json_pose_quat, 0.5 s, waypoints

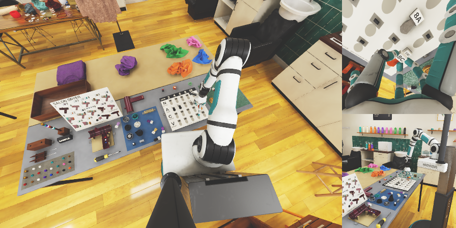R 513 -124 880, 0 0 -100, 14 -99 0, 23, tips 0 -14 148, 112 -36 129, 12 21 147, -10 18 146, -112 -37 129. Base. Camera 4 181 1799, 42 -4 -90, -10 -100 0
{"arm": {"position": [0.513, -0.124, 0.880], "rotation": [0.000, 0.998, 0.070, 0.000], "gripper": 0.023, "thumb": [0.000, -0.014, 0.148], "index": [0.112, -0.036, 0.129], "middle": [0.012, 0.021, 0.147], "ring": [-0.010, 0.018, 0.146], "little": [-0.112, -0.037, 0.129]}, "base": [0.000, 0.000, 0.000]}

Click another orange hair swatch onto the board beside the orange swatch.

{"arm": {"position": [0.509, -0.091, 0.874], "rotation": [-0.004, 0.996, 0.089, 0.000], "gripper": 0.008, "thumb": [0.000, 0.011, 0.132], "index": [0.112, -0.037, 0.129], "middle": [0.002, 0.002, 0.136], "ring": [-0.002, 0.001, 0.136]}}
